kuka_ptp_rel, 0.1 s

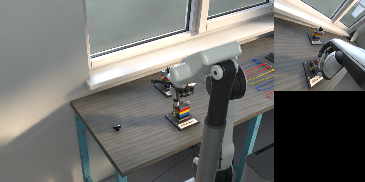R joints 17 -3 129 -52 29 55, 538 -195 94, 2 -4 -100, 72 -69 5, 10, tips 21 44 154, 30 87 157, 9 64 98, -14 59 88, -30 58 79. Torso joints 348. Base. Camera -514 642 1128, 70 -41 -59, -50 -86 0

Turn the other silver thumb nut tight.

GRIP(2.3)
SET_thumb({thumb_x -2.5, thumb_y 2.0, thumb_z 0.1})
SET_index({index_x 1.6, index_y -1.8, index_z 0.1})
